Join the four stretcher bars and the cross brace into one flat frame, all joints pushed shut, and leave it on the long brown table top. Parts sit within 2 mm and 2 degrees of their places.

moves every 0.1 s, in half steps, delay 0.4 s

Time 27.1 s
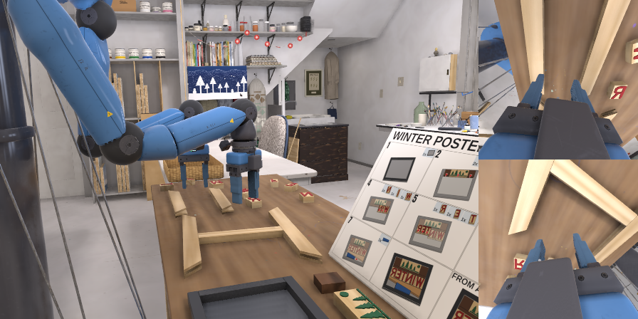C510 R501573492500600500434500425058e435527449 L462573533500600499599500515056e385535536

R463498597502538501500 L468502620
R472498573501530498500 L464502619
R480498549501522498500 L462500618
R488498531502512501500 L462500608
R493500517502506501500 L465500593
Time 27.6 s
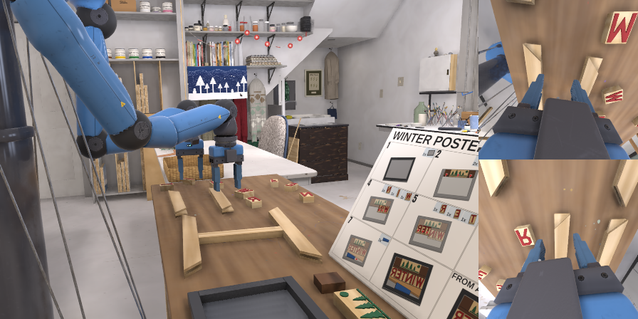C510 R487573527500600499407500463058e435521465 L454573569500600499599500515056e387535531

R497500508 L472500573
R499500502 L480500552
L487500532
L493500517
L496500509
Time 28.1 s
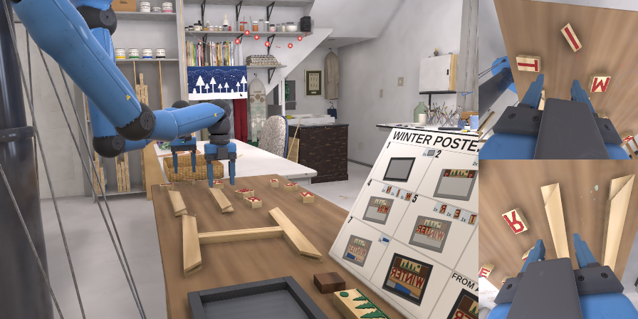C510 R483573538500600500403500478058e435516473 L445573598501600499599500515056e397536537

hold
R500500500500502500500
hold
R500500500500500500500
hold
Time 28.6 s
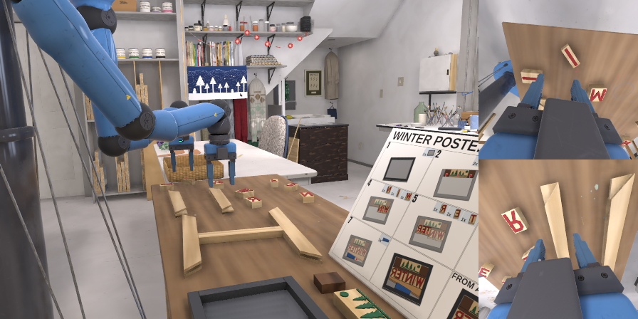C510 R483573538500600500403500478058e435516473 L442573605500600499599500515056e399535541

hold
R498516499
R498536499
R498550499
R500554500
R500546500
R500532500500500500460
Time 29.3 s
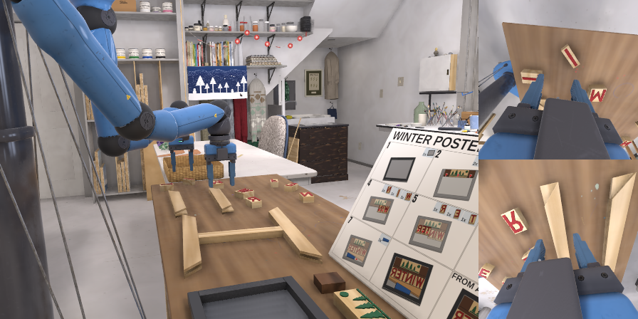C510 R483575538500600500402500478058e435516473 L442573605500600500599500515056e399535541

R500518500501500498460
R500506500501500498460
R500502500500500500460
R500500500500500500464
hold
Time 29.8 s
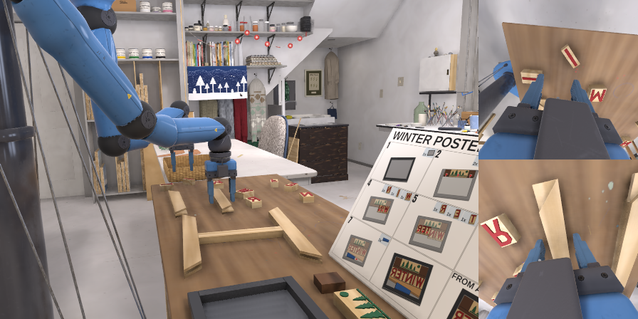C510 R483587538500600500402500478058e436515474 L442573605500600500599500515056e399535541

hold
hold
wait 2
R500476500 L509500484
R500454497 L518500464500498500500
R504442483500494500500 L525498441
